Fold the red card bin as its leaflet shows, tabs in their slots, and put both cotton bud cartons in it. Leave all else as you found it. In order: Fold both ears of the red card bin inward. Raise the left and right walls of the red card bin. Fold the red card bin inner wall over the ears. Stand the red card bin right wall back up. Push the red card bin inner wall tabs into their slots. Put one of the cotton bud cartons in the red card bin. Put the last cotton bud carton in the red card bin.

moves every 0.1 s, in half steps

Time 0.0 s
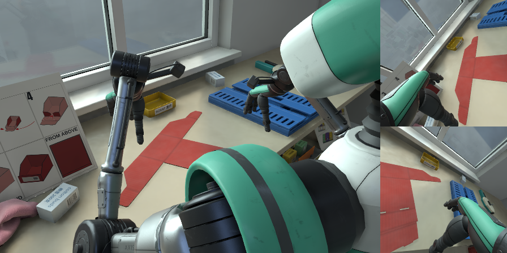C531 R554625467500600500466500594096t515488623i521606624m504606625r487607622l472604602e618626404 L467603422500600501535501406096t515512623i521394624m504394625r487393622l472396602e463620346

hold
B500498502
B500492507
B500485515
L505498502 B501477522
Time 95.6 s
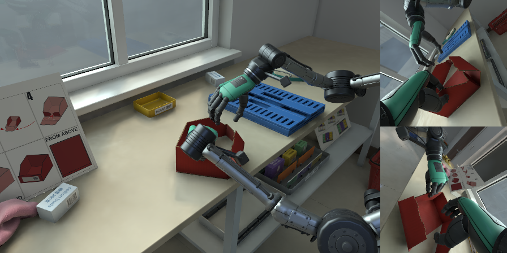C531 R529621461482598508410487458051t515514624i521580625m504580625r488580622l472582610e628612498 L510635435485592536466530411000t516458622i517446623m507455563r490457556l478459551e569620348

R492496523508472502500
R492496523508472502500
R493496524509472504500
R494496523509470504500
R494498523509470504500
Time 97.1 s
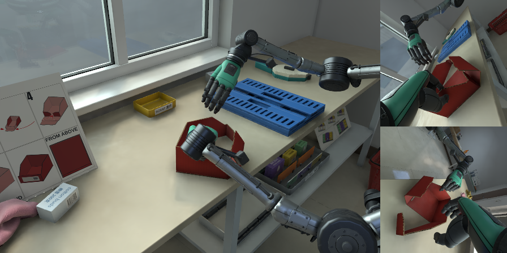C531 R524619480464593509468497405051t515514624i521580625m504580625r488580622l472582610e623602500 L510635435485592536466530411000t516458622i517446623m507455563r490457556l478459551e569620348

hold
hold
R500500500
Rt500498501i500503501m500497499
Rt500491501i498511501m500484491r500491498l501496500
Rt500482500i496519500m501468474r501472483l504477495
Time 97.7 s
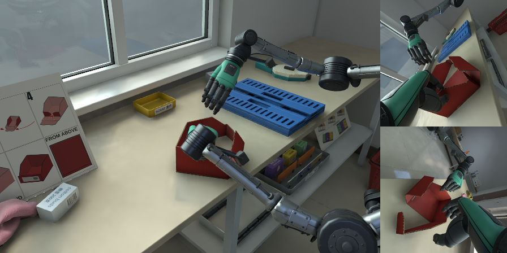C531 R524619480464593509469497405055t515509625i520587626m504569620r488575620l473580610e623601500 L510635435485592536466530411000t516458622i517446623m507455563r490457556l478459551e569620348

Rt500478498i495520498m502468457r502461459l507458476
Rt500483498i496515498m502481464r502471453l506463458
Rt500490498m501495477l502482457
Rm500499491
Rm500500495r500500496l500501491
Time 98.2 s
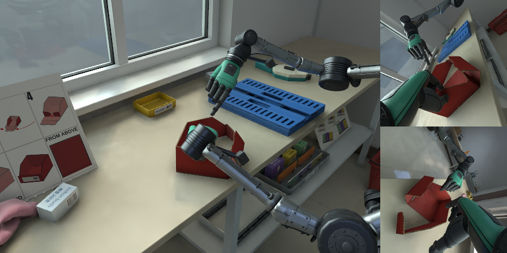C531 R524619480464593509469497405071t515488623i515605624m506543576r490539571l478539561e623601500 L510635435485592536466530411000t516458622i517446623m507455563r490457556l478459551e569620348

Rm500500498r500501495l501501498
hold
Rl500500499
hold
hold
hold
hold
hold
hold
hold
hold
hold
hold
Lt504483493i506527484
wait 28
Lt503482492
hold
hold
hold
hold
hold
hold
hold
hold
hold
hold
hold
hold
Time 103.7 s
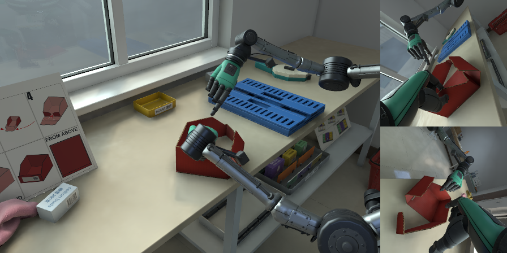C531 R524619480464593509469497405072t515488623i515604624m506543574r490540566l478539560e623601500 L510635435485592536466530411000t516458622i517446623m507455563r490457556l478459551e569620348

R491504505495486503500t500506502i500499501
R485510510492472506500t500512503i500493502m500500499r500500499
R482512512490466507500t500506501i500498500m500501500r500501500
R483512511490466507500t500507500i500495501m501500500
R483512511490470507500t500501499i500495500m500500501
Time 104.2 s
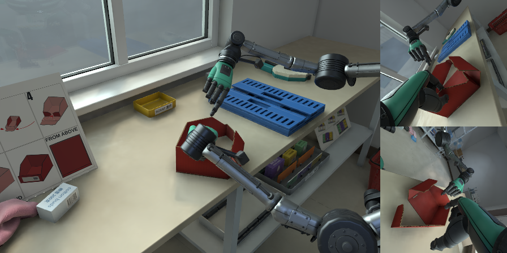C531 R520621482458590492494489401059t515498625i516599625m507544574r490541566l478539560e618598496 L510635435485592536466530411000t516458622i517446623m507455563r490457556l478459551e569620348

R485512510492474506500t500505499i500491500
R486514508494478506500t500509500i500488500
R489514506496482505500i500494501m500500499r500500499
R491514505497486504500t500520500i500483500m500500497r500500497l501501498
R496514505499492503500t500503500i500497500m500500499r500499500l501500500
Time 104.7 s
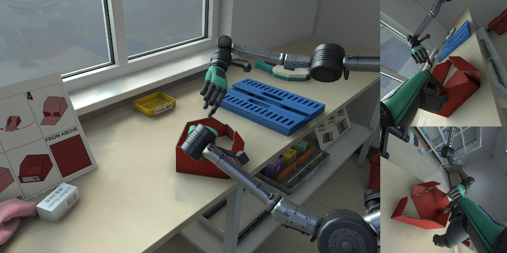C531 R518624483456588480512483402040t515509625i515585626m506544574r490541565l479539559e609588488 L510635435485592536466530411000t516458622i517446623m507455563r490457556l478459551e569620348

R496516502t500503500i500494499m500500501
R499518503t500501500i500499500l500500501
R499518503t500503500i500495500
R498520501t500505500i500495500
R497520499t500504500i500494500
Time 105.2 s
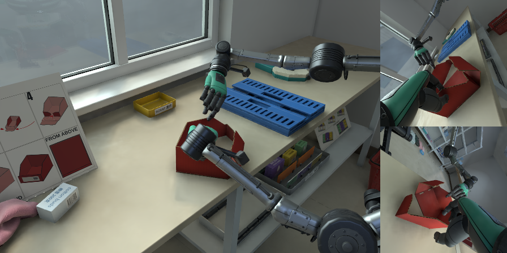C531 R517630483456588480513484402029t515516625i516576626m506544574r490540566l479539559e607587486 L510635435485592536466530411000t516458622i517446623m507455563r490457556l478459551e569620348

R500520500t500507500i500494500
R500520500t500504500i500494500
R501522502t500506500i500494500e486480482
R500520500i500494500e492490489
R504520498t500505500e503516505
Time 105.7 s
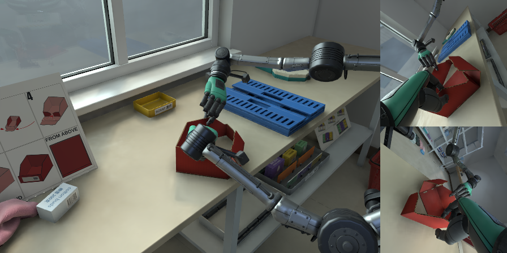C531 R518635483456588480513484402017t515523625i516567626m506544574r490540566l479539559e606585483 L510635435485592536466530411000t516458622i517446623m507455563r490457556l478459551e569619348

Rt500505500e506520511
R501504502t500507498i500493498m500500499r500501499e500506504
Rt499502500i499500500m500500499r500501500e498502501
Rt500502500i500497500m500499500e498502501
Rt500502501i500497501m500500501r500500501e498500501
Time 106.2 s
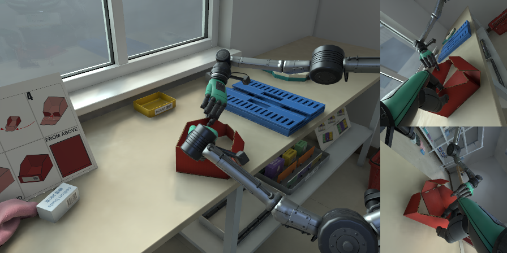C531 R518636483456588480513484402010t515529624i515563626m506543574r490541566l479539559e607588484 L510635435485592536466530411000t516458622i517446623m507455563r490457556l478459551e569619348

Rt500504500i500495500e498500501
Rt500505500i500494500e498500501
Rt500505500i501494500e498500501
Rt500505500i501494500e498500501
Rt500505500i501494500e498500501
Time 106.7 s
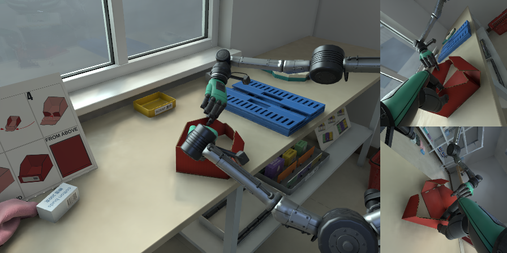C531 R518636483456588480513484402000t515535625i516555626m506544575r490540566l479539559e607588485 L510635435485592536466530411000t516458622i517446623m507455563r490457556l478459551e569619348

Rt500505500e498500501
Rt500503500e498500501
Rt501511496i502488495m500500498r500500499l500500499e498500501
Rt503523490i504478489m500500497r500500497l500500497e498500501
Rt504531484i506471483m500500497e498500501
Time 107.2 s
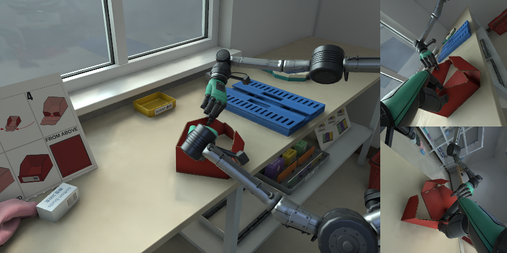C531 R518636483456588480513484402000t514538624i517550625m506544572r490540564l479539558e607588485 L510635435485592536466530411000t516458622i517446623m507455563r490457556l478459551e569619348

Ri506473484m500500497r500500497e498500501
Rt505530485i506471484m500500497r500500497l501501498e498502501
Rm500500497l501501498e498502501
Rm500500497r500500497l501501498e498500501
Rt506530486m500500497r500500497l500500498e498500501
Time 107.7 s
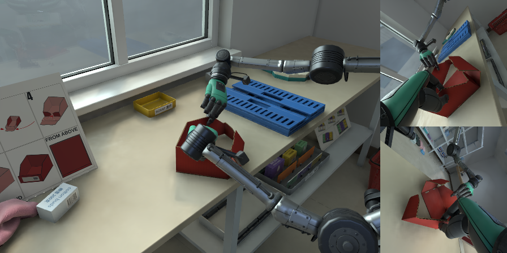C531 R518636483456588480513484402000t514539624i517550625m506544568r490540560l479541554e607588485 L510635435485592536466530411000t516458622i517446623m507455563r490457556l478459551e569619348

Re498500501
Rm500500497r500501497l500500498e498500501
Re498500501
Re498500501
R495498498500504500500t507533483i507467481m500501498r499501499l500501499e509520513 L496504502t504479490i507530481
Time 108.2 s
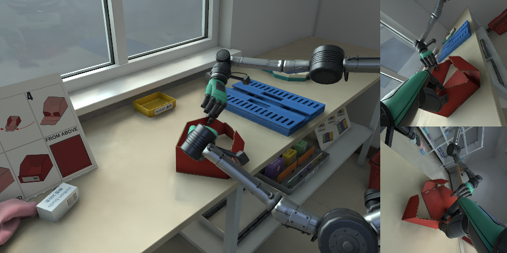C531 R518636483456588480512484402000t514539624i517550625m506544564r490541557l479541552e607588485 L510634435485592536466530411000t516458622i517446623m507455563r490457556l478459551e569619348

R493492495500512500500t507534482i507466480 L488492504t504478490i507531480
R497492490500520500500t508535481r500501499l500501499 L487486505500498500500
R501492486498524501500r500501499 L490486503t503477489
R507496483498524501500 L496492502
R508496480498526501500
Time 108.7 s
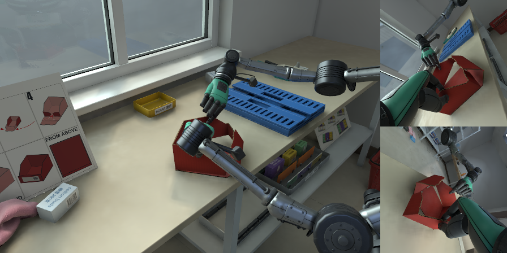C531 R518634480453588489493484402000t515539624i517550625m506545563r490542556l478542551e617602493 L508632436485592536467529410000t516458623i517447623m507455563r490457556l478459551e568618350

R508500480498528501500 L498500501500502500500
R508502477500528500500
R508500477500528500500
R507500476498528501500 L501498502500502500500
R508500477498528501500
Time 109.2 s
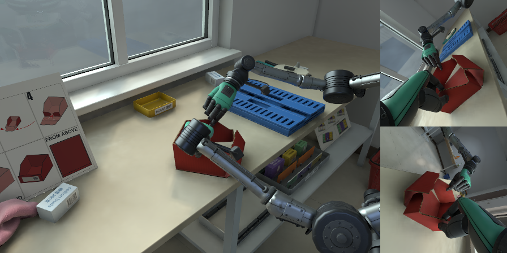C531 R519634475452588501467483407000t515539624i517550625m506545563r490542556l478542551e627612497 L508632436486592536465529411000t515458623i517447623m507455563r490457556l478459551e567617350

R508500477500528500500
R505502479500530500500 L501500502500502500500
R501502477500534500500 L499500503500504500500
R500502475500536500500
R497500472500536500500 L500500500502504499500
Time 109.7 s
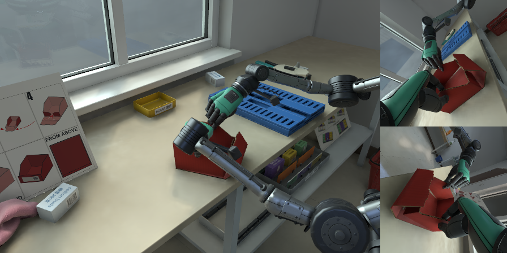C531 R520635470455588515441484421000t515539624i517550625m506545563r490542556l478542551e633616498 L508632436487592536464529411000t515458623i517447623m507455563r490457556l478459551e567616351

R495500473500534500500 L500498500
R495500478498530501500 L498498501500502500500
R496500484500522500500 L499500503500502500500
R499500489500514500500 L501500502500502500500t505476489
hold
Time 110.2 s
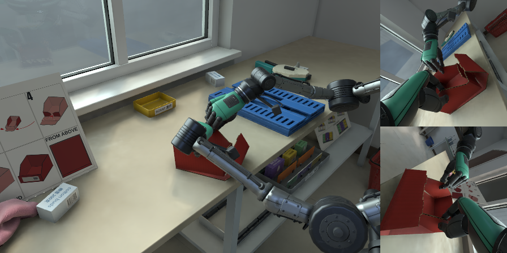C531 R519634465459588524426483435000t515539624i517550625m506545563r490542556l478542551e632619495 L507632437488592536462529412000t515459623i517447623m507455563r490457556l478459551e566615352

R505502502501496502500 L502500499
R508504507501488502500 L504502500
R511506512500482500500 L506504499500498500500
R509504513500482500500 L504502500
hold
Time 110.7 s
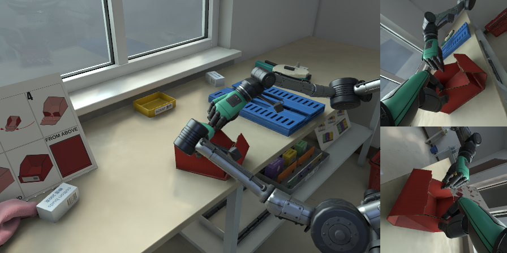C531 R521635467456588519434483427000t515539624i517550625m506545563r490542556l478542551e634618497 L508633436487592536463529412000t515459623i517447623m507455563r490457556l478459551e567616352

hold
Rt508535481i507467480r500501500
hold
R501502502500496500500 L501500502500498500500
R502502508500490500500 L501500502500496500500
R504502512500488500500 L501500502500494500500
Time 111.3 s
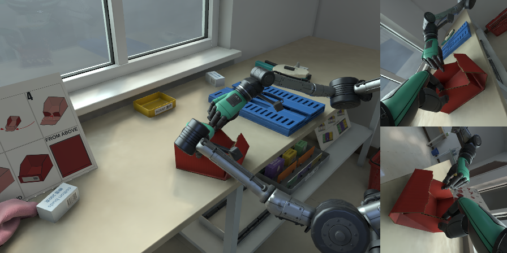C531 R521635468455588518436483425000t515539624i517550625m506545563r490543556l478542551e634618498 L508633437486593535464529411000t515459623i517447623m507455563r490457556l478459551e567617351

R503502510500488500500 L502498504
R502502508500490500500 L502498504502496499500
R503502505500494500500
R504504503e505496509 L502502499t505475487i506529481
R504506500502498504500 L504504498502500504500
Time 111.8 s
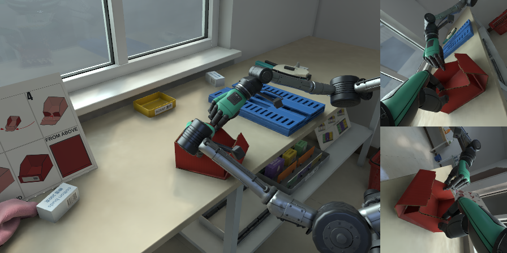C531 R522635469454588514442483420000t515539624i517550625m506545563r490543556l478542551e635617500 L509633437486592536466529410000t515459623i517447623m507455563r490457556l478459551e568618351

L504504498
R502504499501500502500 L502500499501500502500
hold
hold
hold
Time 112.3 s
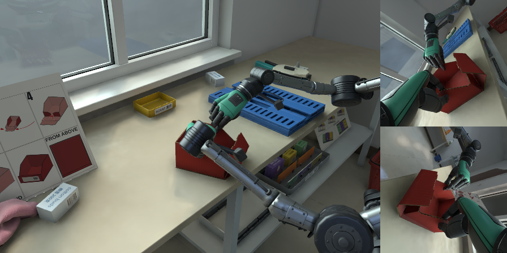C531 R523636469452587515443482420000t515539624i517550625m506545563r490543556l478542551e636617500 L509634437484592536466529411000t515458622i517447623m507455563r490457556l478459551e568619350

R501502502502496499500 L501502502502498499500
R502502504504494500500 L501506502504494500500
L503508501
R501502502504498503500 L503508501504498503500
R503502501503500505500 L503510501503500505500t506476489
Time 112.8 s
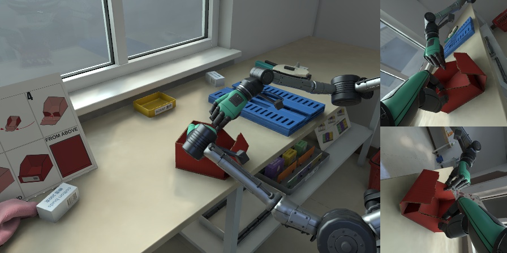C531 R523636470451586516445484418000t515539624i517550625m506545563r490543556l478542551e636617501 L509634437482591538468531410000t515458622i517447623m507455563r490457556l478459551e570621349

R502502499503500505500 L504514500503500505500
R502504499501500506500t509535481i507467481 L504518498501500506500
R502506499502500508500 L504522498501502506500
R502504499501500506500 L504522498500502504500
R499504498
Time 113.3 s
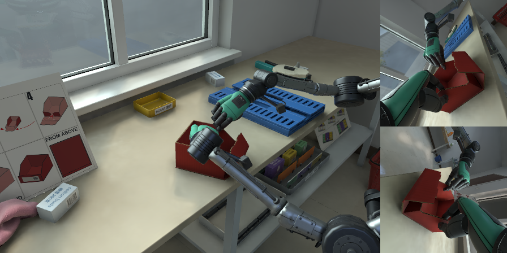C531 R523636470446582517446482418000t515539624i517550625m506545563r490543556l478542551e639619501 L510635437476588541466532412000t514457622i517446623m507455563r490457556l478459551e572623347

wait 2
Rt507527487i505474487
Rt502510497i501491497
Rt500499500i500501500
Rt500499500i500501500
Rt501498500i500501500
Rt501498500i500502500 Lt508477489i507530481
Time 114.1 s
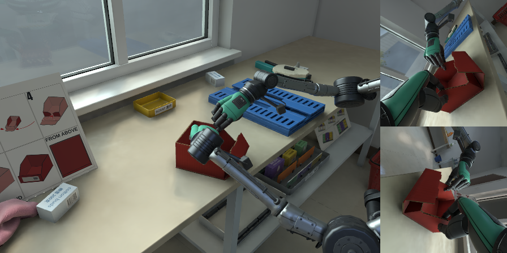C531 R524637469446582517446482418000t514536624i517553626m506545563r490543556l478542551e639619501 L510635437476588541466532412000t514457622i517446623m507455563r490457556l478459551e572623347

Rt501495500i499507500m500500502r500499501l500499501
Rt501489500i499513500m500500504r500500503l500500503
R498500501t500489500i498513500m500499504r500498506l500499503
Rt500494500i499509500m500499507r500499503l501498506
Rt500499500m500500504r500497504
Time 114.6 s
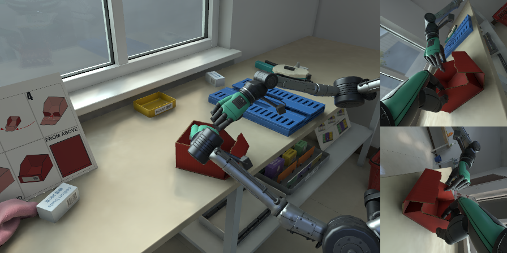C531 R524637469446582517446482418015t515525624i515566626m506544568r490541561l478540555e639619501 L510635437476588541466532412000t515457622i517446623m507455563r490457556l478459551e572623347

Rm500501504r500498504l500500503
R498498501i500501500m500500502l500500502
R500486500m500500502
R503472501t500499500i500501500m500500502r500501501
R503466501m500500502r500501501
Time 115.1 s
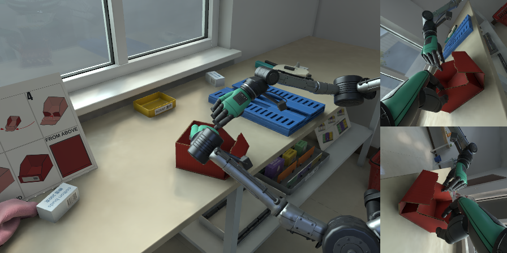C531 R524633469446582517446482418016t515526624i515569626m507544573r490540565l478539559e639618502 L510635437476588541466532412000t515457622i517446623m507455563r490457556l478459551e572623347

R503468501t500498500i500501500
R504472500r500500501
R504476500t500498500i500501500
R504484500
R506490499i500501500
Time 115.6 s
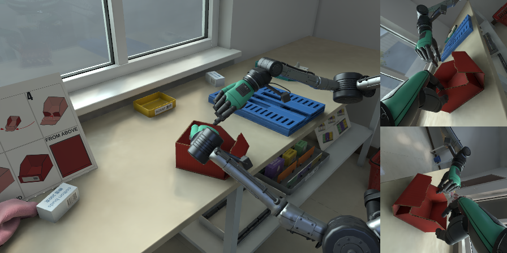C531 R526626469446582517446482418019t515524624i515570626m507544574r490540566l478539559e639616503 L510635437476588541466532412000t515457622i517446623m507455563r490457556l478459551e572623347

R508494498500502500500t500499500
R508496498497504499500t500499500i500501500
R510496497496506500500i500501500
R511496494494506501500t500498500i500502500
R511496494492508502500
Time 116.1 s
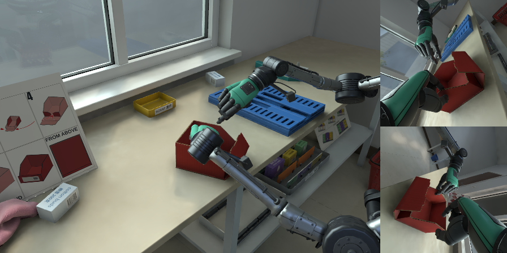C531 R529625468446583517443479421021t515522624i515572626m507544574r490540566l478539559e641617504 L510635437476588541466532412000t515457622i517446623m507455563r490457556l478459551e572623347

R511496492492508502500t500498500 Lt509477489
R513496491491510500500
R514496492489512501500t500499500i500501500
R516498492488514502500t500499500
R517498489488516502500t500498500i499502500
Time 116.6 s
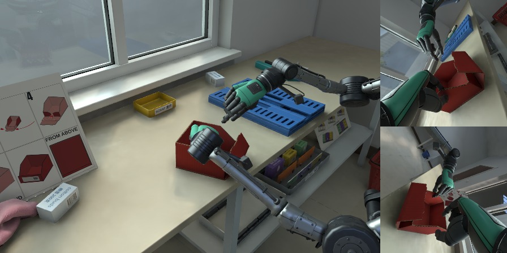C531 R533624465446583514435470430023t515520624i515573626m507544574r490540566l478539559e646620504 L510635437476588541466532412000t515458622i517446623m507455563r490457556l478459551e572623347

R516498487486518503500
R516498487486518503500i500502500
R519498485483518502500
R519498485483520502500t500499500
R521500484481522503500
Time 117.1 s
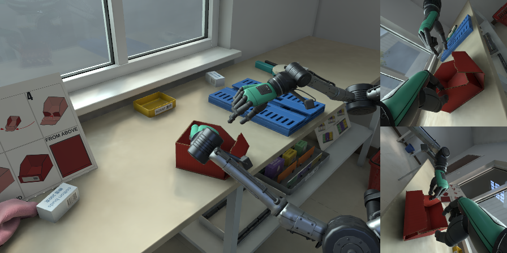C531 R538623461446583511425459448026t515519624i515575626m507544574r490540566l478539559e651625501 L510635437476588541466532412000t515458622i517446623m507455563r490457556l478459551e572623347

R520500482481522503500t501498500i500501500
R522500482480524504500
R525500482480524504500t500498500i500501500
R525500480480526504500
R525500480477526503500i500502500
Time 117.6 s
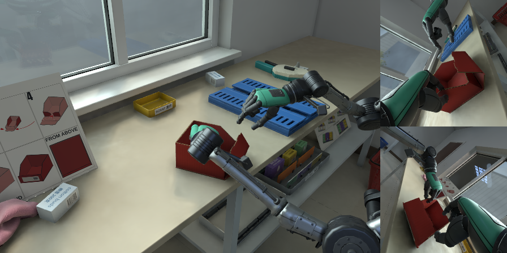C531 R545623456445583507418448475029t515517624i515576626m507544574r490540566l478539559e658635492 L510635437476588541466532412000t515458622i517446623m507455563r490457556l478459551e572623347

R525500480477528503500t500499500
R525500482480526504500
R514500488486518503500
hold
hold
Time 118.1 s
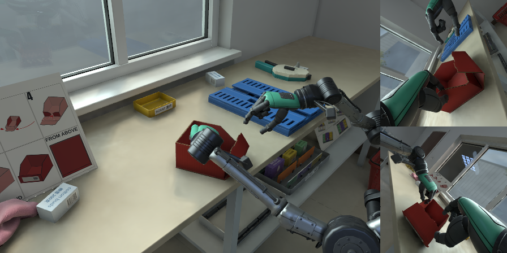C531 R550622453443582505418444496030t515516624i515578626m507544574r490540566l478539559e662642481 L510635437476588541466532412000t515458622i517446623m507455563r490457556l478459551e572623347

hold
hold
Lt510477489i507529482
R497502499
hold
R497502499
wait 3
Rt500497500i500504500m499500504r500500501l500500501
Rt500488501i502513501m499501520r500498512l501498506
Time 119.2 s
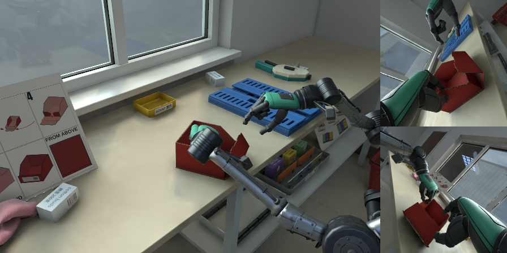C531 R549623453444582505417444495033t515514624i515580626m506544577r490540567l478539560e662642481 L510635437476588541466532412000t515458622i517446623m507455563r490457556l478459551e572623347

Rt500479501i504522500m498522542r498512541l501500526
Rt500476499i505521499m498555545r497542553l497524546
Rt500483497i504514497m499553529r496568539l492559538
Rt500492498m500536508r499555515l492562516
Rm500518500r501523501l496538498
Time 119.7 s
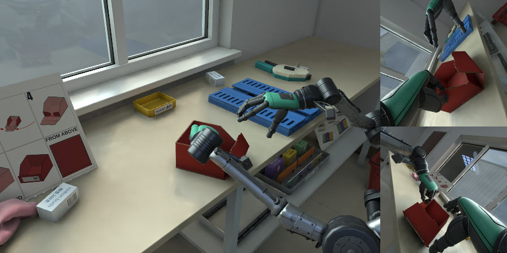C531 R549623453444582505417444495096t515488623i521602626m504599626r487602623l472595607e662642481 L510635437476588541466532412000t515458622i517446623m507455563r490457556l478459551e572623347

Rr501508498l500513495
Rr500504499l500506497
R499504498t500502501i500502500m500498500r500501499l500502499
R505512484496504509500t500506502i500499500m500498500
R511520469490510519500t500502501i501500500l501500500
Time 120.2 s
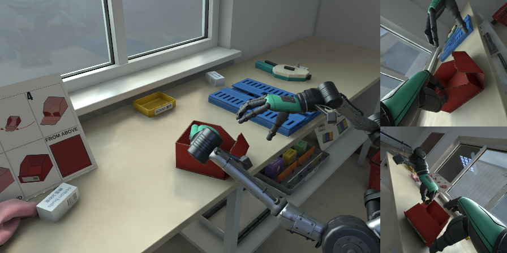C531 R550624450440580504420440498096t515491624i521601625m504604626r488604621l472602603e664643479 L510635437476588541466532412000t515458622i517446623m507455563r490457556l478459551e572623347

R512524462489512522500t500502501i500499501r500497500l501498501
R508524464489512522500t500508502i500496501m500498500r500494500l500495502
R505524470490512519500t500502500i500498500m500499500r500498500l500499501
R501524472492512518500t500503500i500497499m500493500r500495500l500498501e540508435
R499522476492512515500i500498498m500496500r500495500l500497502e530502450
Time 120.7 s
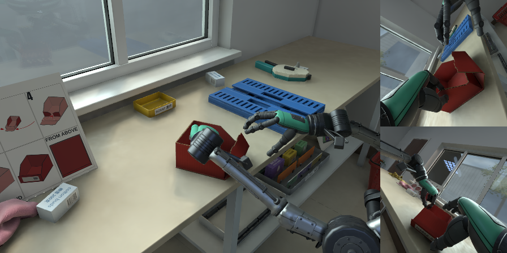C531 R552630442427568505433427513087t515496625i521596627m504600626r488598621l472599605e677648461 L510635437476588541466532412000t515458622i517446623m507455563r490457556l478459551e572623347

R497522477492512515500t500503499i500495498m500494499l500494503e524500456
R494522480493512513500t500504500i500499499m500496500r500495500l500494503e518502452
R492520484495510512500t500504500i500495500m500493500r500495500l500497501e512500446
R488518486494510510500t500505500r500495500l501496502e508498446
R488518486495510507500t500507500i500495500m500495500r500495500l500496501e503496451
